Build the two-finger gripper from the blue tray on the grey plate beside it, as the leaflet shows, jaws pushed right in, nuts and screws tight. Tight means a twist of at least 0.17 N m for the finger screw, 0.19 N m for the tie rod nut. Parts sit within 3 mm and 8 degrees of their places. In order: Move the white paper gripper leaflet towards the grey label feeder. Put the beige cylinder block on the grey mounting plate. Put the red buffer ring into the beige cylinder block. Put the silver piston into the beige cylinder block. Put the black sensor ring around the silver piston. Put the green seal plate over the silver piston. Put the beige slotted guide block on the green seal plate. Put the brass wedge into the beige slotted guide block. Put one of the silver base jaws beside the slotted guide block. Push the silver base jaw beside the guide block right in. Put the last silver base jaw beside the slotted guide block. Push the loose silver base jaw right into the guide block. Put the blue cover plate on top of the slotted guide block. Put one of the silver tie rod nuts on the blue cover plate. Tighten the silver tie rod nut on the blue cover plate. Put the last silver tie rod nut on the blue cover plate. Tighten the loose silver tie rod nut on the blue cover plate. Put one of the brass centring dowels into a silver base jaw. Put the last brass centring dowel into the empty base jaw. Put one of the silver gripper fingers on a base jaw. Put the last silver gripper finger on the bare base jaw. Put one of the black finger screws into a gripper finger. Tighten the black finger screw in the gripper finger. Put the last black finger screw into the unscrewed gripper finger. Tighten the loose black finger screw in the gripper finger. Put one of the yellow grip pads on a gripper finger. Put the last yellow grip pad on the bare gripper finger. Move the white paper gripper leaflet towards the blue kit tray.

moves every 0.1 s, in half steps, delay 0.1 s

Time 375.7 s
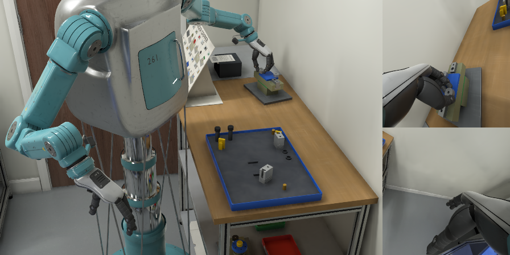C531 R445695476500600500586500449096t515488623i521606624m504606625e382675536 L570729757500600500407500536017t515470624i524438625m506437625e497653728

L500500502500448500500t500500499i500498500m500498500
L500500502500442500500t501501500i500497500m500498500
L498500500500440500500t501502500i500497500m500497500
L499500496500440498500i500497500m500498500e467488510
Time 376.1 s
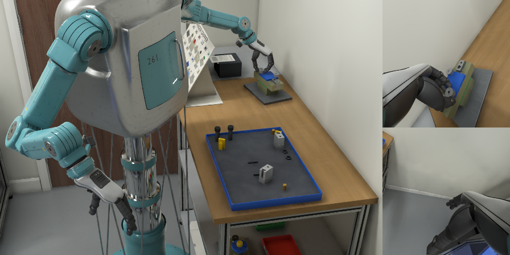C531 R445695476500600500586500449096t515488623i521606624m504606625e382675536 L570729758499600501400499499022t515472624i524434625m506434625e488649732

L501500494498442498500t500502500i500499500e471518492
L500500498498442498500
L502500500500436500500i500499500m500499500
L500502502500420500500t500501500i500499500
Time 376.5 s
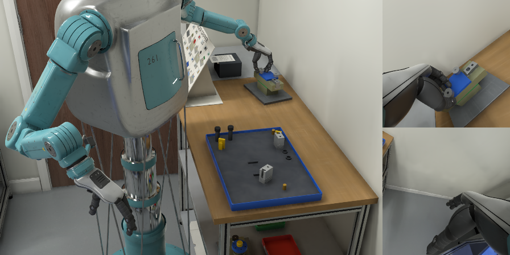C531 R445695476500600500586500449096t515488623i521606624m504606625e382675536 L570729757500600500409500458026t515474624i524433625m506433625e483655729

L502500502502402500500
L502500502502390500500
L502500500502386500500
L500500500502386500500
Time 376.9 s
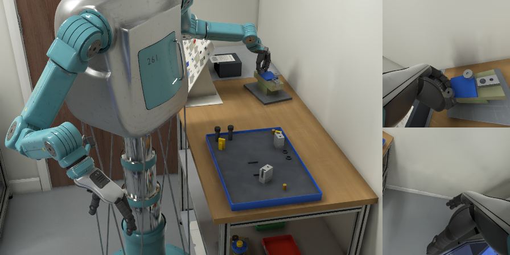C531 R445695476500600500586500449096t515488623i521606624m504606625e382675536 L571728757500600500458500409027t515474624i524432625m506432625e491669716

L500500500502386502500
L500500500500386502500
L500500498500394502500
L500500498502434502500
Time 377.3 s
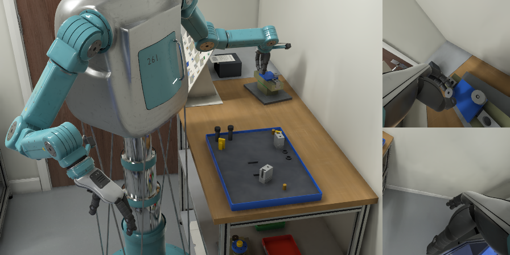C531 R445695476500600500586500449096t515488623i521606624m504606625e382675536 L571728757501600500538499408028t515474624i524432625m506432625e515669706

L498500498502476502500
L496500499500496502500
hold
hold
